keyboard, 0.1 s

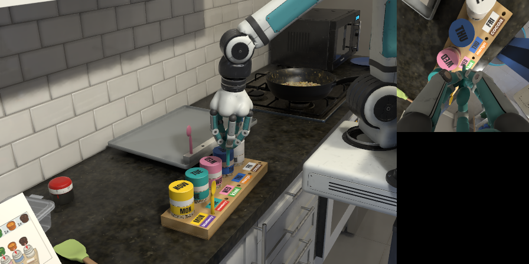R 59 455 1014, -9 99 7, 59 10 -80, 4, tips 0 -9 147, 9 -3 148, 6 8 147, -6 9 146, -9 -3 147. Base. Camera 616, -2 38 92, 100 4 0

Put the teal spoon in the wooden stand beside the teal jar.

> a2 f14 s15 q9 x4
